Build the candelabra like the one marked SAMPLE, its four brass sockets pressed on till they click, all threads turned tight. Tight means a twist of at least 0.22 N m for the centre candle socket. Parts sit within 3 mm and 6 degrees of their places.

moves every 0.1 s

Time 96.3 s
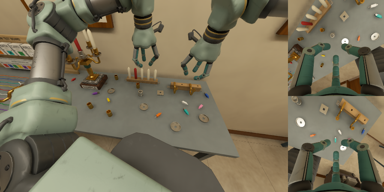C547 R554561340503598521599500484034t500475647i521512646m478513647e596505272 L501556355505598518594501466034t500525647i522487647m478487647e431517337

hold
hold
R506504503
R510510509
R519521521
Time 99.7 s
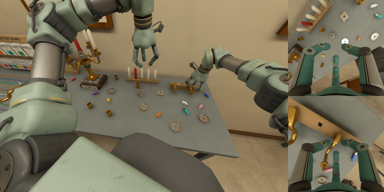C547 R583611373503598521599500484034t500475647i521512646m478513647e590543290 L501556355505598518594501466034t500525647i522487647m478487647e430517337

R500508497
hold
hold
hold
Rt500505499i497499500m503498500
Rt500506499i496498500m504497500
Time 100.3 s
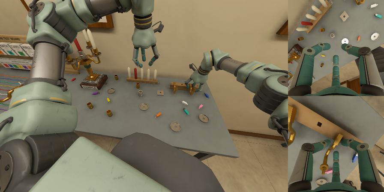C547 R583612373503598521599500484033t500476647i521512646m479513647e590545290 L501556355505598518594501466034t500525647i522487647m478487647e431517337

Rt500506500
Rt500504500i495498500m504497500
Rt500499500i495498500m504498500
Ri495498500m504498500
Ri494497500m505498500
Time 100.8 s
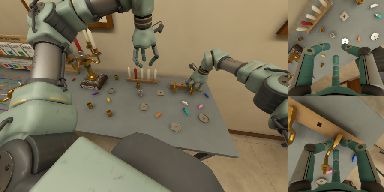C547 R583612373503598522599500484024t500480647i519510647m485509647e590545290 L501556355505598518594501466034t500525647i522487647m478487647e431517337

Ri494497499m505497500
Ri493497499m505497500
Ri493496499m505497500
Rm505497500
Ri494497499m505497500
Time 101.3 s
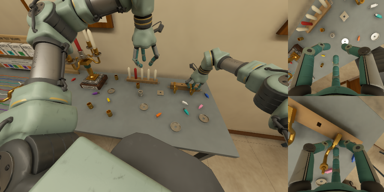C547 R583611373504598522599500484016t500479646i514508648m491506647e590544290 L501556355505598518594501466034t500525647i522487647m478487647e431517337

Ri493497499m501499499
Ri494497499
Ri495498500
Ri496497500m499500500
Ri499499500m500499500
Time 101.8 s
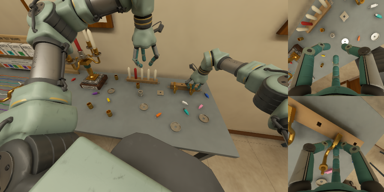C547 R583612373503598521599500484010t500479647i507505647m492505646e590545290 L501556355505598517594501466034t500525647i522487647m478487647e430517337

Rt500509497i491494493m510494494
R500499498t500516492i482488485m520488486
Rt500521489i476485479m525485480
R500498498t500514493i483489487m518490487 L501499499
R500495498t500513494i484490488m516490488 L506503501500499500500
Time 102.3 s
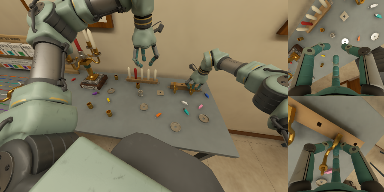C547 R583612373503598521599500484005t500481646i505504645m494504645e590545290 L501556355505598518594501466034t500525647i522487647m478487647e430517337

R500491497 L515509504
R500483496 L529519510501497500500
R500476492500502500500 L541528515501496500500
R498473479500506502500 L551535520501495500500
R495474464500511503500 L556538522501495499500
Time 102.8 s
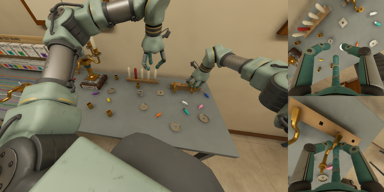C547 R583607371503598521598500482005t500481646i505503645m494503645e592541289 L512564360504598518595501470034t500525647i522487647m478487647e441521341

R492477447499517505500t500516492i482489486m519489486 L559540523502494499500
R490481434499522505500t500518491i479488484m521488484 L560541522502494499500
R489485426498525506500t500520489i477486481m523487481 L560541522502494499500
R488487423498526506500t500519490 L559541522502494499500
R488487422498526506500 L557540523502494499500
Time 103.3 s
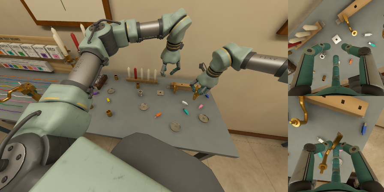C547 R579600348503598520590506456005t500481646i505503645m494503645e609530274 L535581370503598519598501478034t500525647i522487647m478487647e464530344

R487487422498526506500t500519490 L554538522502495499500
R488487422498526506500m523487482 L544531518502496499500
R487487423497526506500 L532522513502497499500
R488488425497526505500 L518512507
R487489430497525505500
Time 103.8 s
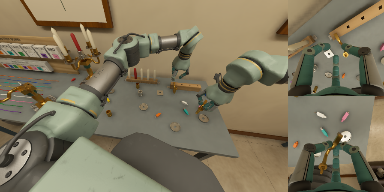C547 R574595318501599517568512428005t500481646i505503645m494503645e621525258 L551593377502598521599501484034t500525647i522487647m478487647e483538341

R489490443498520504500
R492492458498515503500 L499499500500500499500
R495495475
hold
R498498495499502500500
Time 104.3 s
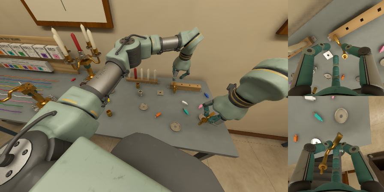C547 R571593302501599515552512415005t500481646i505503645m494503645e626525251 L552593378503598521599501484034t500525647i522487647m478487647e484539341

hold
hold
hold
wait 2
R498499501 L498498499
hold
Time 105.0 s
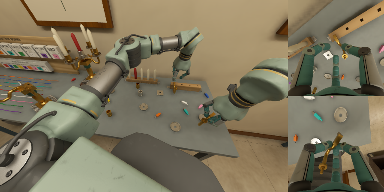C547 R571593301501599514551512415005t500481646i505503645m494503645e626524251 L552593378503598521599500484034t500525647i522487647m478487647e484539341

L497498499
hold
hold
hold
hold
L499506500
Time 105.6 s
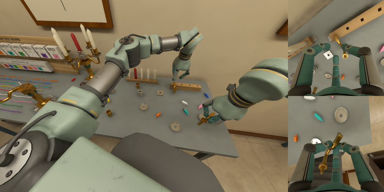C547 R571593302501599514551512415005t500481646i505503645m494503645e626524251 L552593378503598521599500484034t500525647i522487647m478487647e484539341

L498514500
L498528500
L497537500
L498541500e501534502
L498538500e501532501
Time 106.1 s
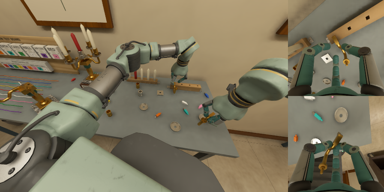C547 R571593302501599514551512415005t500481646i505503645m494503645e626524251 L552604378503598521599501484034t500525647i522487647m478487647e483546342

L499528499e503524500
L499518499
hold
L499503499
hold
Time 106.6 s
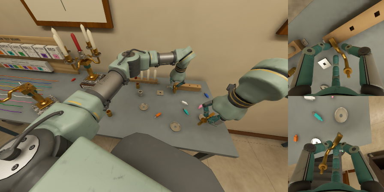C547 R571593302501599514551512415005t500481646i505503645m494503645e626525251 L552612378503598521599500484034t500525647i522487647m478487647e483552342

hold
hold
Lt500496500i496502500m504502500
Lt500495500i495503500m504503500
Lt500495500i495503500m504503500
Lt500495500i495503500m504503500
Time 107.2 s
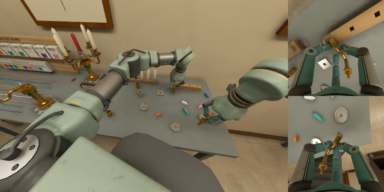C547 R571593302501599514551512415005t500481646i505503645m494503645e626525251 L552612378503598521599500484026t500521647i519489647m482489647e483552342

Lt500495500i494503499m505503500
Lt500495500i494503499
Lt500501500i494503499m505503500
Li495503500m505503500
Lt500495498i495503497m505503497
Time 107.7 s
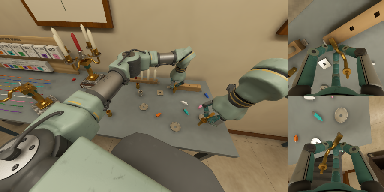C547 R571593302501599514551512415005t500481646i505503645m494503645e626525251 L552612378503598522599501484017t500519647i514492647m487493647e483552342

Lt500485494i485508491m514508491
Lt500478489i478513484m521512484
Lt500483492i486511490m515511489
Li491510493m508510493
R500495498500503501500 L498496499t500485493i489510492m510509493
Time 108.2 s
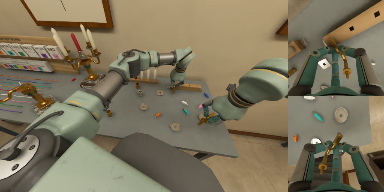C547 R571593302501599514551512415005t500481646i505503645m494503645e626525251 L552612378503598521599500484006t500515646i507493644m495494643e483552342

R502492497500506501500 L498492498
R506487496499512501500 L498483497500499500500
R509483494499518501500 L497473494500498500500t500484492i488510491m511510492
R511479493499522502500 L494463486500494499500t500481490i485511489m513511489
R512477492499525502500 L491456476499489498500t500479488i483513486m515512487
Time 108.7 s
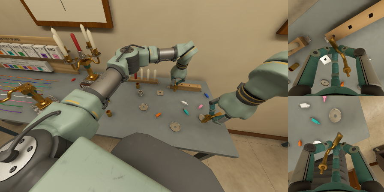C547 R574588300502599513533512406005t500481646i505503645m494503645e626523248 L551604376503598521599500487005t500515647i506493643m495494643e482548342

R513477492498526502500 L487452465498483498500i482513486m516513486
R513476492498526501500 L484450456497479497500t500479488
R514476492498526501500 L483448450497476497500
R514476492499526501500 L482448447497475497500
R513476492499527501500 L481447446497474498500
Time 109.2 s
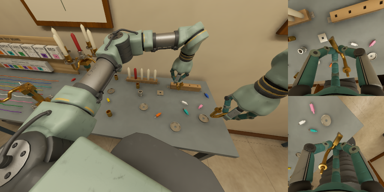C547 R580579297504599510498510401005t500481646i505503645m494503645e628519242 L546585358501598519599496516005t500515646i506493643m496494643e475535343

R514476492499527501500 L481447446497474498500
R514476492499527501500 L481448446497474498500e494473494
R514476492499526500500 L481448446497474498500
R513476492500526500500 L481448446498474498500
R513476492500526500500 L481448447498474498500
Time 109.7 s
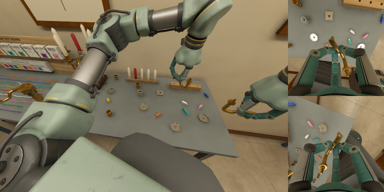C547 R586570294506600507462509408005t500481646i505503645m494503645e628515237 L538564338498599516586494550005t500515646i506493643m496494643e472523340

R513477492500526500500 L482449448498475498500
R512478492500524500500 L483453451498477499500
R509482494499520500500 L486461459498481499500e501471486
R506486496500515500500 L489471470499486500500
R503491498 L493483483499492500500
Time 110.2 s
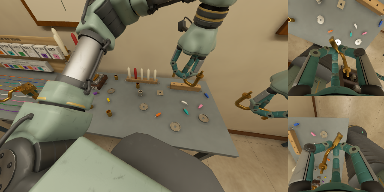C547 R591563292507600505437508423005t500481646i505503645m494503645e628512234 L533549321496599513569494572005t500515646i506493643m496494643e472511336

R501495499 L496491492
hold
hold
hold
hold
B500502502
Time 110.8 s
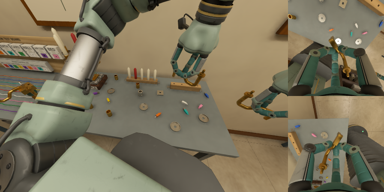C547 R591562292508600505436508424005t500481646i505503645m494503645e628512233 L533547320495599512568494573005t500515646i506493643m496494643e472509334

B500508509
B500517518
L494499501 B499526528
B498535537
B498543546
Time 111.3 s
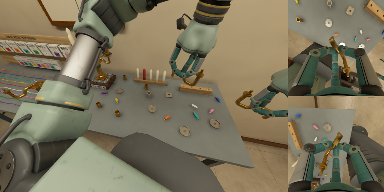C547 R590563292507600505436508424005t500481646i505503645m494503645e626512234 L531547321495599512568494573005t500515646i506493643m496494643e469510335

B497550554
B496556561
B496561566
B496565571
B495569575
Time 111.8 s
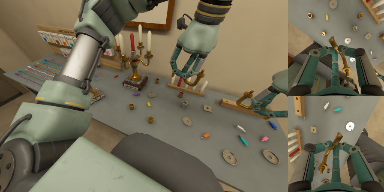C547 R591563292508600505436508424005t500481646i505503645m494503645e627512233 L532547320495599512568494573005t500515646i506493643m496494643e471509334

B494571577
B494572578
B494572578
B494571577
B495568574
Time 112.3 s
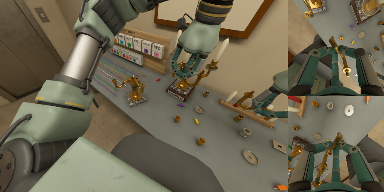C547 R591562291508600504436508424005t500481646i505503645m494503645e628512232 L532547319495599512568494573005t500515646i506493643m496494643e472509334

B495564570
B496559564
B496554558
B497547551
B498540543
